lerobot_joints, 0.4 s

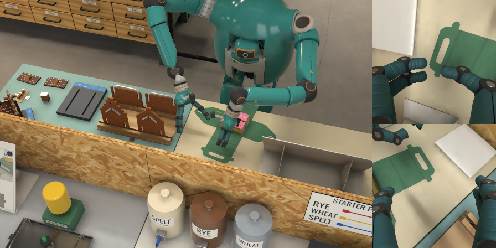R joints 130 55 -137 108 -132 2 -30, 555 -91 964, 45 51 -73, 83 -54 13, 126, tips 0 -75 145, 12 74 147, -12 74 147. L joints 81 35 -50 82 63 -86 67, 597 48 946, 30 -18 -94, -94 -19 -27, 19, tips 0 18 129, 12 -18 131, -12 -18 131. Torso joints 467. Base. Camera 1748 407 2454, -60 -27 -76, -38 93 -3
{"right_j1.pos": 130.3, "right_j2.pos": 55.4, "right_j3.pos": -137.4, "right_j4.pos": 107.7, "right_j5.pos": -131.6, "right_j6.pos": 1.9, "right_j7.pos": -29.9, "right_grip.pos": 100, "right_thumb_x.pos": 0.0, "right_thumb_y.pos": -75.2, "right_thumb_z.pos": 145.4, "right_index_x.pos": 11.5, "right_index_y.pos": 73.7, "right_index_z.pos": 147.1, "right_middle_x.pos": -11.5, "right_middle_y.pos": 73.8, "right_middle_z.pos": 146.8, "left_j1.pos": 81.0, "left_j2.pos": 34.7, "left_j3.pos": -49.8, "left_j4.pos": 82.1, "left_j5.pos": 63.2, "left_j6.pos": -85.8, "left_j7.pos": 66.5, "left_grip.pos": 15, "left_thumb_x.pos": 0.0, "left_thumb_y.pos": 18.2, "left_thumb_z.pos": 129.3, "left_index_x.pos": 11.5, "left_index_y.pos": -17.5, "left_index_z.pos": 130.5, "left_middle_x.pos": -11.5, "left_middle_y.pos": -17.5, "left_middle_z.pos": 130.6, "t1.pos": 466.9, "forward.pos": 0.0, "left.pos": 0.0, "turn_left.pos": 0.0}

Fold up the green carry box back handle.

{"right_j1.pos": 130.3, "right_j2.pos": 55.4, "right_j3.pos": -137.5, "right_j4.pos": 107.7, "right_j5.pos": -131.6, "right_j6.pos": 1.8, "right_j7.pos": -29.9, "right_grip.pos": 100, "right_thumb_x.pos": 0.0, "right_thumb_y.pos": -75.0, "right_thumb_z.pos": 146.1, "right_index_x.pos": 11.5, "right_index_y.pos": 73.6, "right_index_z.pos": 147.1, "right_middle_x.pos": -11.5, "right_middle_y.pos": 73.7, "right_middle_z.pos": 146.8, "left_j1.pos": 81.0, "left_j2.pos": 34.7, "left_j3.pos": -49.8, "left_j4.pos": 82.1, "left_j5.pos": 63.2, "left_j6.pos": -85.8, "left_j7.pos": 66.5, "left_grip.pos": 15, "left_thumb_x.pos": 0.0, "left_thumb_y.pos": 18.9, "left_thumb_z.pos": 128.5, "left_index_x.pos": 11.5, "left_index_y.pos": -18.4, "left_index_z.pos": 130.7, "left_middle_x.pos": -11.5, "left_middle_y.pos": -18.4, "left_middle_z.pos": 130.7, "t1.pos": 466.8, "forward.pos": 0.1, "left.pos": 16.5, "turn_left.pos": -2.8}
